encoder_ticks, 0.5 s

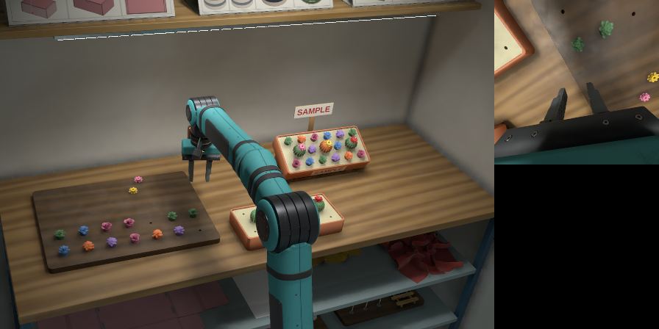R joints -9 16 81 0 83 14, 810 123 109, 0 0 -100, 8 100 0, 38. Base. Camera -756 440 1190, 81 -24 -54, -22 -97 10
1941,2229,2972,2046,2990,2210,38,0,0,2048

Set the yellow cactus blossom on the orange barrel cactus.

1845,2316,2869,2048,3004,2305,38,0,0,2048
